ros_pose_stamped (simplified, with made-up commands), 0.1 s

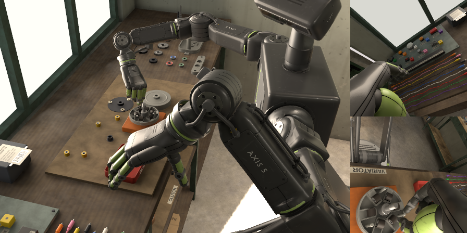R 507 -270 130, 9 4 -100, -63 77 -3, 2, tips 15 33 123, 16 58 124, 6 43 73, -10 40 65, -21 39 59. L 327 440 457, 0 0 -100, -100 0 0, 96, tips 15 12 123, 21 -106 124, 4 -106 125, -13 -107 122, -28 -104 102. Base. Camera 227 951 976, 9 -80 -59, -99 -12 1
right_pose: {position: {x: 0.5069, y: -0.2696, z: 0.1300}, orientation: {x: -0.337, y: 0.940, z: 0.002, w: 0.050}}
right_gripper: {position: 0.0022}
right_thumb: {thumb_x: 0.0153, thumb_y: 0.0333, thumb_z: 0.1233}
right_index: {index_x: 0.0160, index_y: 0.0577, index_z: 0.1244}
right_middle: {middle_x: 0.0062, middle_y: 0.0433, middle_z: 0.0735}
right_ring: {ring_x: -0.0101, ring_y: 0.0400, ring_z: 0.0652}
right_little: {little_x: -0.0211, little_y: 0.0392, little_z: 0.0589}
left_pose: {position: {x: 0.3269, y: 0.4404, z: 0.4569}, orientation: {x: 0.707, y: -0.707, z: 0.000, w: 0.001}}
left_gripper: {position: 0.0960}
left_thumb: {thumb_x: 0.0150, thumb_y: 0.0120, thumb_z: 0.1231}
left_index: {index_x: 0.0211, index_y: -0.1056, index_z: 0.1242}
left_middle: {middle_x: 0.0040, middle_y: -0.1062, middle_z: 0.1253}
left_ring: {ring_x: -0.0126, ring_y: -0.1069, ring_z: 0.1215}
left_little: {little_x: -0.0281, little_y: -0.1044, little_z: 0.1022}
base: {forward: 0.0000, left: 0.0000, turn_left: 0.000}

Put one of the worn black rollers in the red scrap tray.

right_pose: {position: {x: 0.4959, y: -0.2554, z: 0.1176}, orientation: {x: -0.475, y: 0.878, z: 0.013, w: 0.061}}
right_gripper: {position: 0.0069}
right_thumb: {thumb_x: 0.0153, thumb_y: 0.0303, thumb_z: 0.1241}
right_index: {index_x: 0.0151, index_y: 0.0632, index_z: 0.1252}
right_middle: {middle_x: 0.0061, middle_y: 0.0434, middle_z: 0.0736}
right_ring: {ring_x: -0.0096, ring_y: 0.0400, ring_z: 0.0650}
right_little: {little_x: -0.0214, little_y: 0.0393, little_z: 0.0597}
left_pose: {position: {x: 0.3269, y: 0.4405, z: 0.4565}, orientation: {x: 0.707, y: -0.707, z: 0.000, w: 0.001}}
base: {forward: -0.0001, left: -0.0002, turn_left: 0.000}
